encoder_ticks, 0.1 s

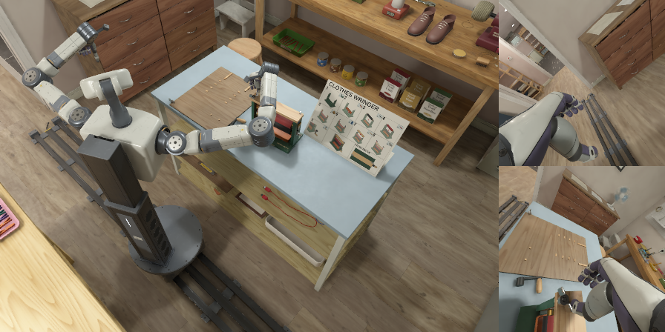R joints 123 72 -115 87 118 -65 -31, 559 -408 1072, 0 0 -100, 75 66 0, 37, tips 16 24 124, 21 75 125, 4 76 125, -12 76 121, -28 78 109. L joints 103 69 -80 101 59 -110 81, 525 475 1115, -1 2 -100, -48 -88 -1, 74, tips 15 -2 124, 21 -91 125, 4 -91 125, -12 -91 122, -28 -93 108. Torso joints 659. Base. Camera -733 -769 2293, 56 17 -81, 29 -96 0
3453,2864,742,3034,3387,1303,1699,37,16,24,124,21,75,125,4,76,125,-12,76,121,-28,78,109,3222,2836,1133,3197,2717,796,2965,74,15,-2,124,21,-91,125,4,-91,125,-12,-91,122,-28,-93,108,659,0,0,2048

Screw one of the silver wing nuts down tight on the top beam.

3470,2911,749,3092,3362,1289,1723,41,13,19,124,21,76,125,4,75,125,-12,76,121,-27,78,109,3222,2837,1133,3197,2717,796,2965,74,15,-2,124,21,-91,125,4,-91,125,-12,-91,121,-28,-93,108,659,0,0,2048
